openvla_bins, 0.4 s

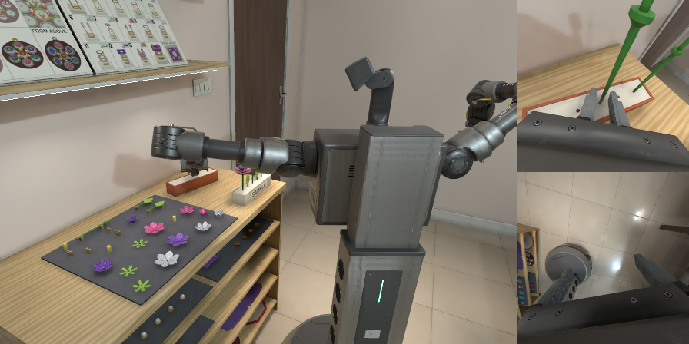R 878 -53 1382, -1 92 38, 100 1 1, 110. L -299 -9 1503, -25 23 94, 96 -10 28, 22. Base. Camera 654, 1 -92 -38

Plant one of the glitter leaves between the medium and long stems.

128 128 128 128 128 128 255 133 123 98 120 129 129 50 128 128 128
